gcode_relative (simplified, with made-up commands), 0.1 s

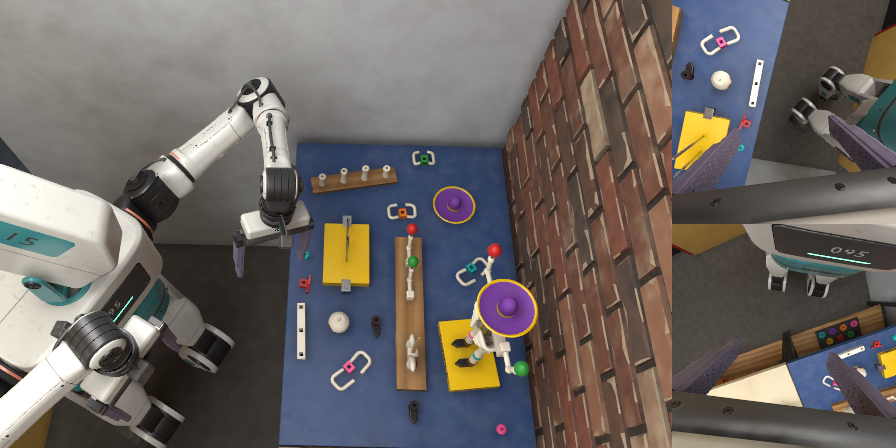R 298 -65 408, 0 0 -100, 0 100 0, 128. L 320 271 274, -3 -23 -97, -61 -77 20, 128. Base. Camera 682 -97 1474, -21 39 -90, 86 50 1

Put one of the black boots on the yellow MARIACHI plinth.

T2 G91 G1 X0.2 Y0.6 Z-0.4 A1.6 B-0.3 C-1.2 S128.0
